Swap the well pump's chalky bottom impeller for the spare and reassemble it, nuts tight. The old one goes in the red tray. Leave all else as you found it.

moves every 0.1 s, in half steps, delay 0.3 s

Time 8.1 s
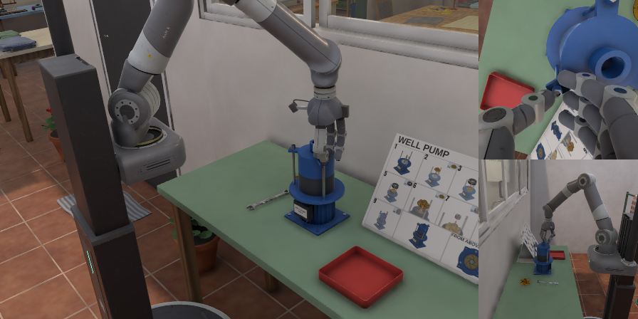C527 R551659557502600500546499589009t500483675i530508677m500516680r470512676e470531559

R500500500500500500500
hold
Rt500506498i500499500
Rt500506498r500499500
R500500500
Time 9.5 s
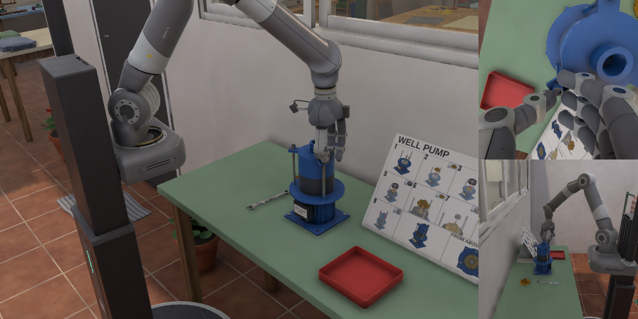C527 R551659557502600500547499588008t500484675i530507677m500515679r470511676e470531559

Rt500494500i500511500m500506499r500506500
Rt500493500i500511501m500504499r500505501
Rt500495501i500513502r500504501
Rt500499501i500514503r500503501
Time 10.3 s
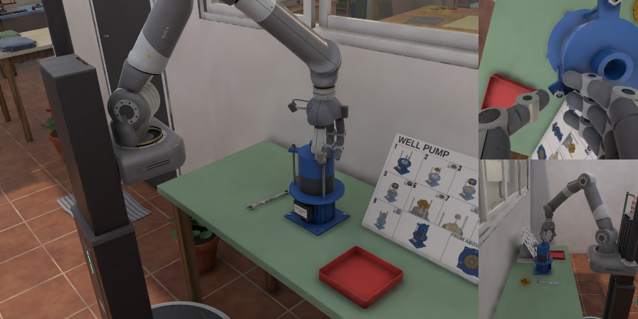C527 R550659557501600500547499588021t500476676i530516676m500521678r470520677e470531558

R488492518499500504500i500513503
R485494520i500512503
R488498518500498502500
Ri500512503
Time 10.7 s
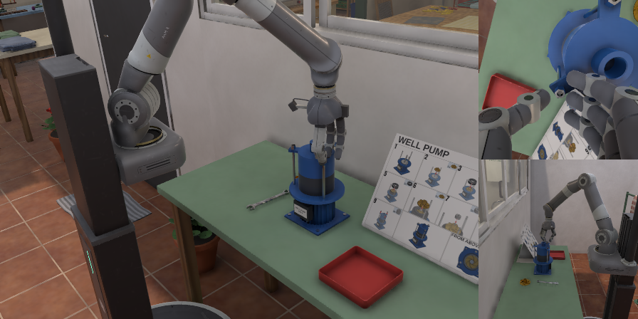C527 R549658557500600500547500588020t500477676i530519677m500521678r470520678e469530559

Ri500512503
hold
R499512508
R502520512496500499500i500512504
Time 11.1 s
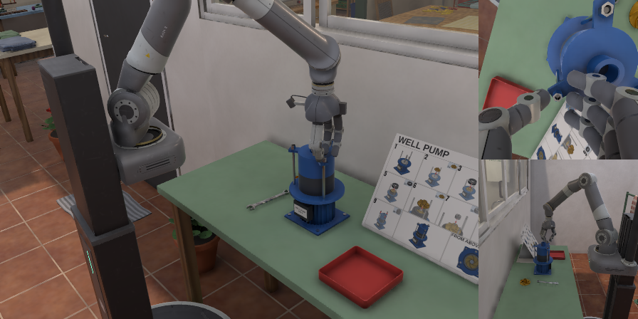C527 R548657558499600501546499589020t500477676i530520677m500521678r470520678e469530559

R504526512
R501528510
R501530508i500516504
Ri500517505
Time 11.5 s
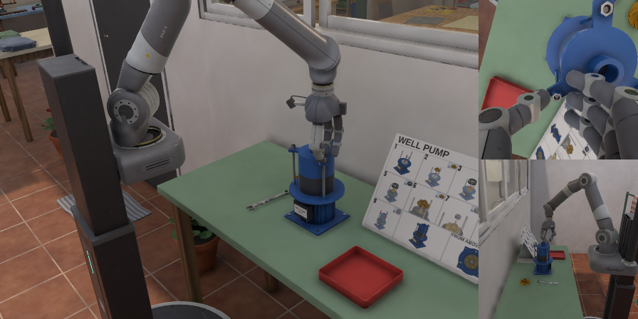C527 R548657559500600502546498589020t500477676i530517677m500521678r470520678e469530558

hold
Ri500518505
Ri500519505
R499520508
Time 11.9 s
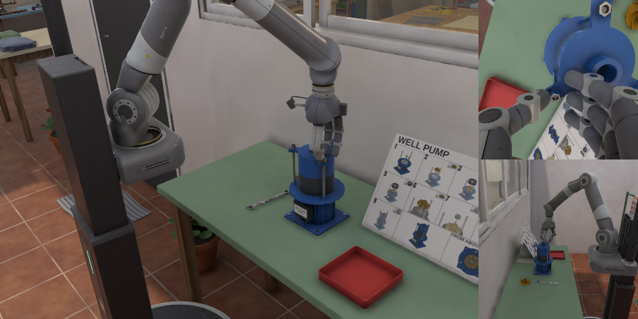C527 R549657559500600504546496589020t500477676i530517677m500521678r470520678e469530558

R499510508i500520505
R501502506i500520505
R503496504
R503494504i500519504
hold
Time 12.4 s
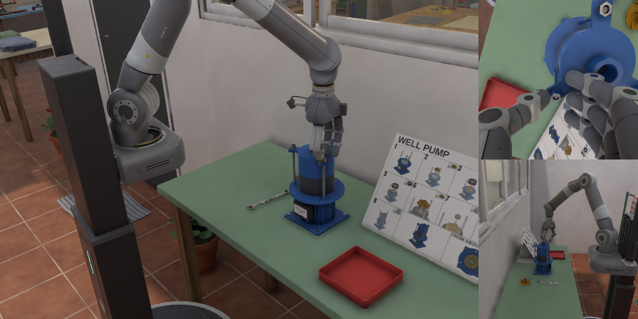C527 R548657558500600503546498589020t500477676i530519678m500521678r470520678e469530558

Ri500514502
hold
Ri500512501
R503504506498506500500i500511501
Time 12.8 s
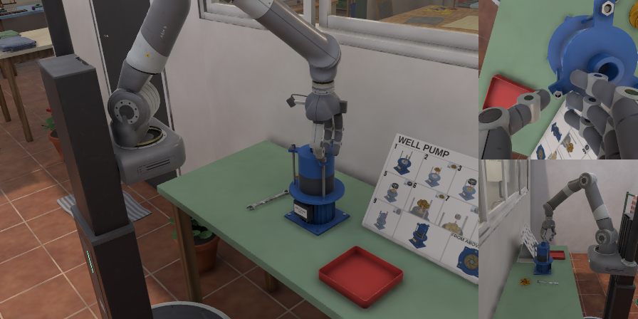C527 R548656558500600500546500589020t500477676i530524680m500521678r470520678e468530559

R503502506498512500500
R503502506498522500500i500511501
R503500506498536500500i500510501
R501498506500560500500i500509501
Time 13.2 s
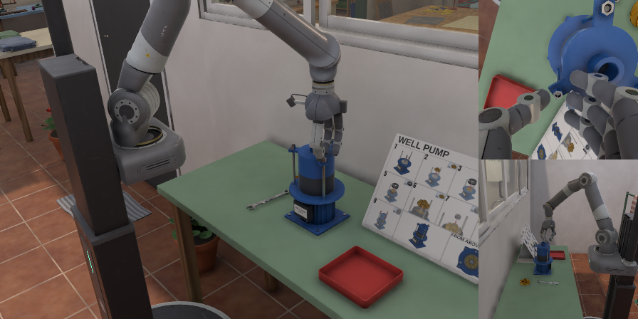C527 R548656558500600500549500587020t500477676i530523679m500521678r470520678e468530559

R499496506500588498500i500507501
R498498502498602498500i500503501
R500498500498606500500i500494499
R502500500500606500500i500490498
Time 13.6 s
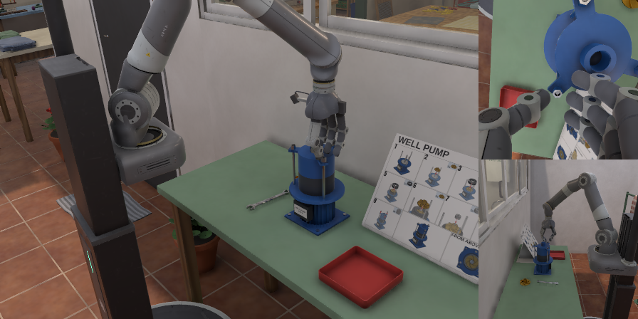C527 R549655558499600500576500565020t500477676i530529680m500521678r470520678e468529562

R500500498500604500500
R498500498500604498500i500494499
R500500500500604498500
R500500502500604500500
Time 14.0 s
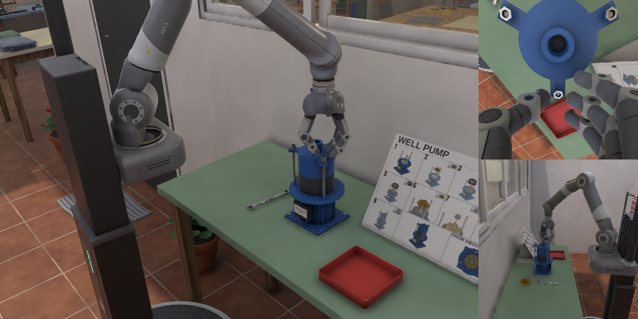C527 R549655559499600500600500490020t500477676i530525679m500521678r470520678e468530568

R500500500500604500500
R500500500498604500500
R500500500498604500500
R500500500500604498500
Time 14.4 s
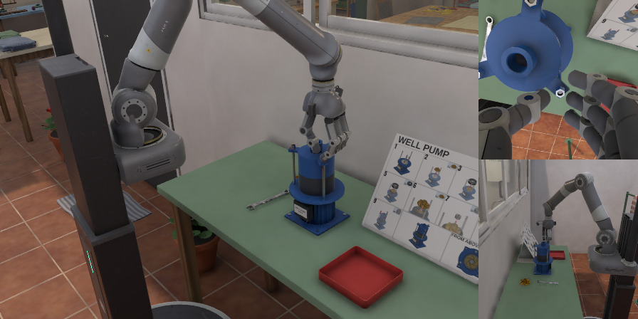C527 R549655559500600500562500422020t500477676i530521678m500521678r470520678e468530573

R500502500500604498500
R500502500500604500500
R500504500500604500500
R500506500498604500500
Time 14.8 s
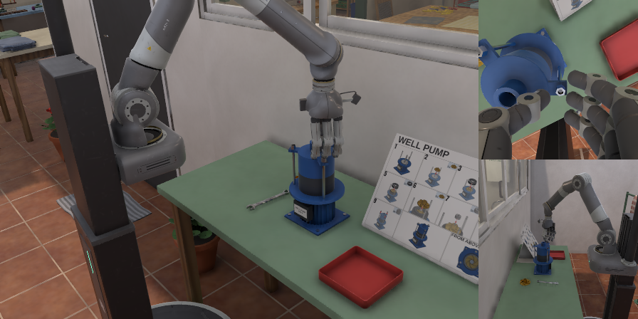C527 R549655558500600500487500401020t500477676i530521678m500521678r470520678e469531579

R500506500498604500500
R500504500500572498500e503508522
R500502500500528498500
R500500498500506500500
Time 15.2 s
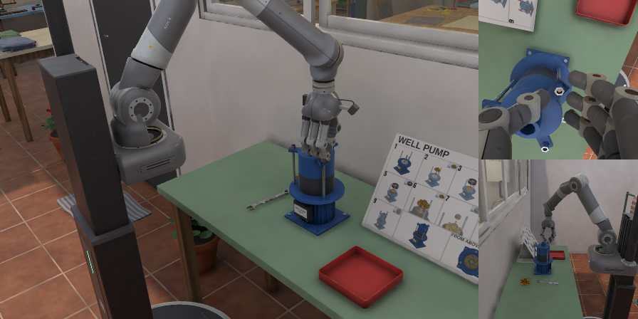C527 R549656558499600499414499449020t500477676i530521678m500521678r470520678e471534587

hold
hold
R500508498
R499518494
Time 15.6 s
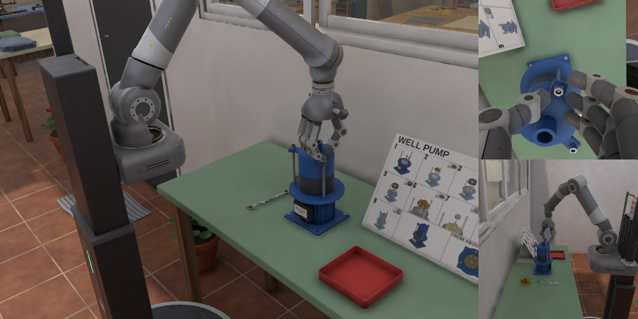C527 R549656558500600500408500461020t500477676i530521678m500521678r470520678e471534588

R501516496
hold
R500500500
hold
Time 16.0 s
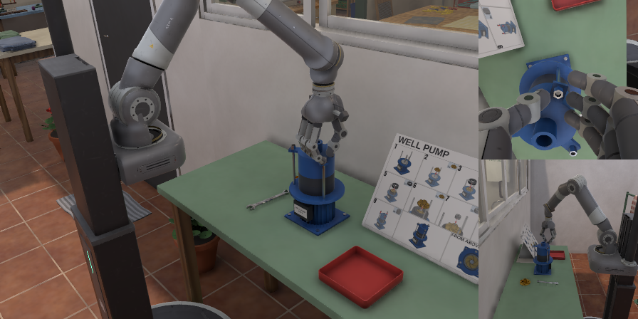C527 R549659558500600499408499460020t500477676i530521678m500521678r470520678e472536588

Rt500502500i500498500m500498500r500499500
R500500500500498500500t500505500i500495500m500495500r500495500
Rt500505500i500495500
R500500500500496500500t500505500i500495500m500495500r500495500
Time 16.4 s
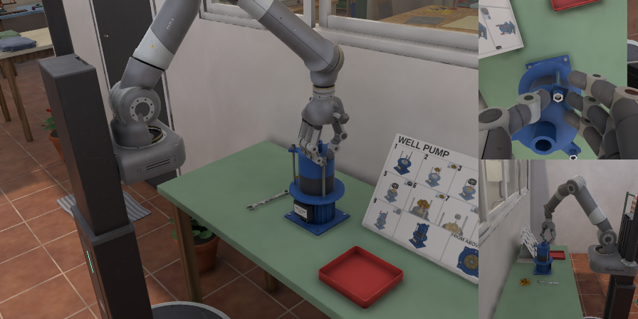C527 R549659558500600500408500460020t500477676i530521678m500521678r470520678e472536588

R500500500500496500500t500502500i500499500m500499500r500499500
R500500500500492500500t500503499i500498500m500498500r500499500
R500500500500484500500t500506498i500498499m500497499r500498499
R500500500500456500500t500508497i500496499m500496499r500497499
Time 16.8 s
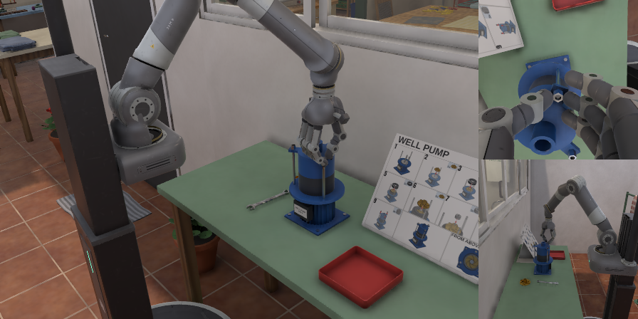C527 R549659558500600500409499458011t500482676i530516678m500516678r470515678e472535588

R500500500500422500500t500507497m500496498
R500500498500404500500i500497499m500494498r500497499
R500498498500400500500t500506498
R500498498500398500500
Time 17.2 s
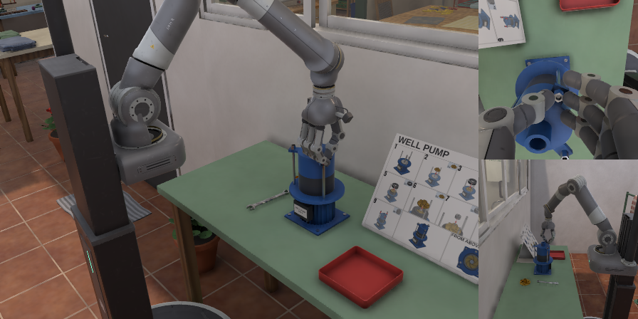C527 R549659558500600499429499430008t500484675i530512677m500516678r470513677e472534584

R500500498500400502500
R500500500500400502500
R500500500502398500500
R500500498502398500500
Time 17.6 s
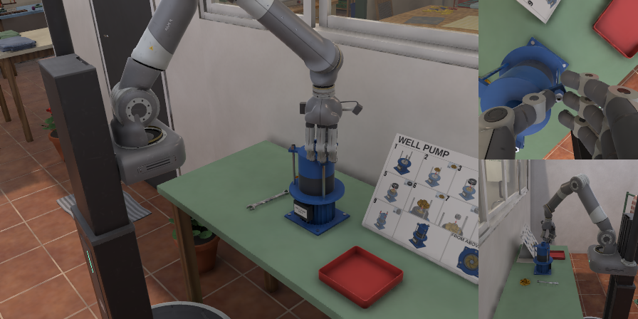C527 R549659558500600499498499400008t500484675i530511677m500516678r470511677e471532577

R502500500500400500500m500493498
R502500500500400500500
R502500500500400500500
R502500500500400502500i500499500r500499500
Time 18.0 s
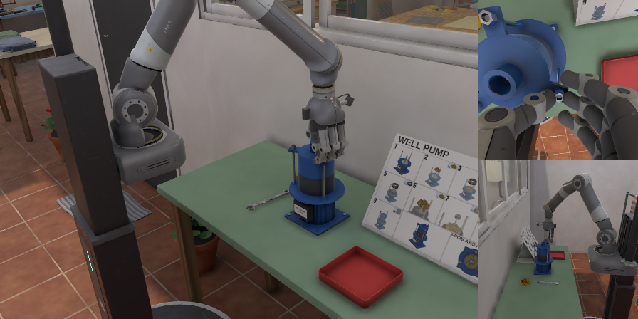C527 R549659558500600500561500421008t500485675i530511677m500516678r470511677e471531571

R502500500500400502500
R502500502502400500500
R500500502502400500500
R500500502500400500500
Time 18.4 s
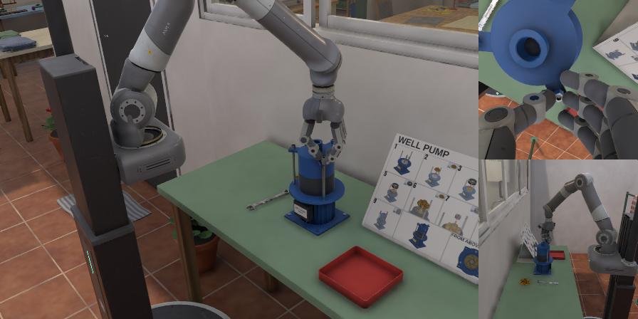C527 R549659558499600499599500486008t500484675i530511677m500516678r470511677e470531566

R500500502500400500500
R500500502500400502500
R500500502500398502500
R500500502500398500500
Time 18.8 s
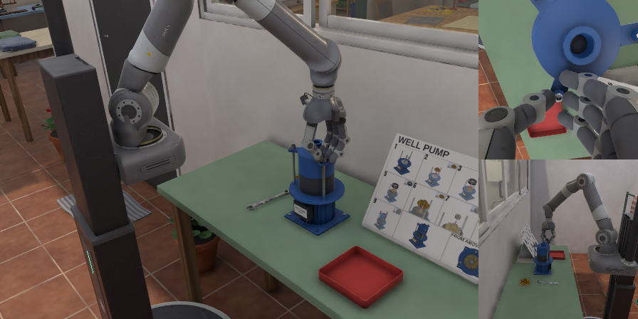C527 R549659557500600499575500566008t500484676i530510677m500516678r470510677e470530561

R500500502500400500500
R500500502500400502500
R500502502500402502500e499504468
R498502502502430500500
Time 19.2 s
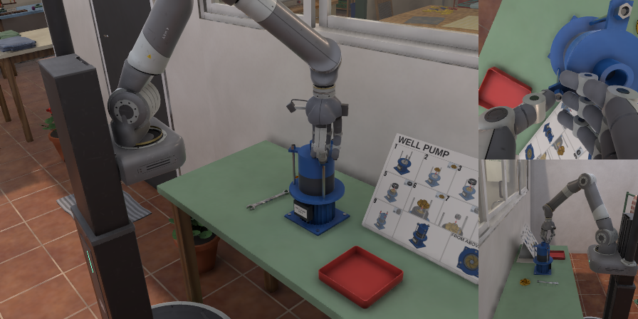C527 R549659558500600499507501600008t500484676i530510677m500515678r470510677e470531556

R498500500502470500500
hold
hold
R498500502500504500500
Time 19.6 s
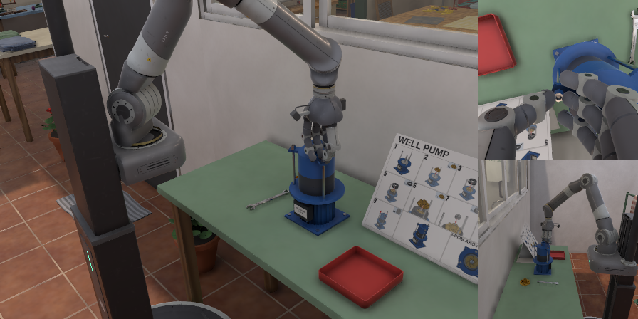C527 R549659558500600500457500590008t500484676i530510677m500515678r470510677e470531551

R498500502500508500500t500503499m500497499
R498498502500516500500t500499500m500501500
R498496502500532500500t500498500i500502500m500502500r500502500
R500492500500562500500t500497500i500504500m500503500r500504500
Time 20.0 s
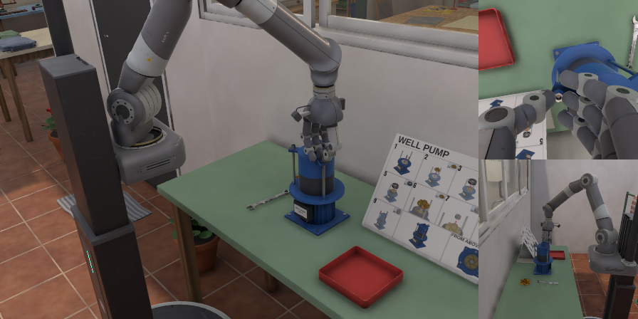C527 R549659558500600500458500591008t500484676i530510677m500515678r470510677e470531551

R500492500500590500500t500496500i500505500m500505500r500505500
R500494500500602500500i500506501m500503500r500505501
R500498500500604500500i500505501r500505501
R500500500500604500500i500504501r500504501
